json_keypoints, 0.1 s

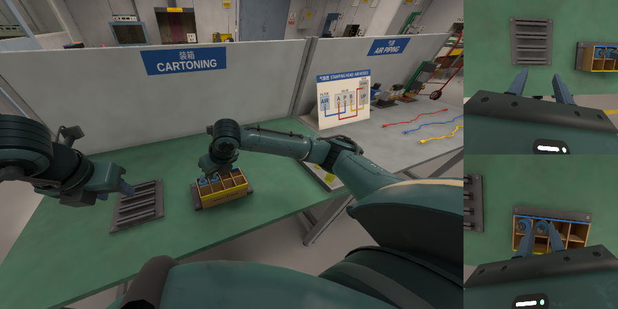R 457 -117 99, 34 9 -93, 27 -96 0, 29. L 412 136 184, 33 -8 -94, -25 -97 0, 50. Base. Head -23 41. Camera 107 -33 496, 69 -29 -66, -39 -92 0
{"right": {"points": [416.3, -128.7, 211.1, 450.6, -93.8, 98.8, 464.1, -140.8, 99.0]}, "left": {"points": [371.9, 145.8, 297.2, 403.0, 101.9, 184.3, 420.4, 169.5, 184.5]}, "base": [0.0, 0.0, 0.000], "head": [-0.399, 0.719]}

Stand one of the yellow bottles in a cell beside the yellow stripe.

{"right": {"points": [411.4, -140.4, 238.1, 446.9, -106.7, 125.8, 458.7, -154.2, 126.0]}, "base": [0.0, -0.1, 0.000], "head": [-0.398, 0.719]}
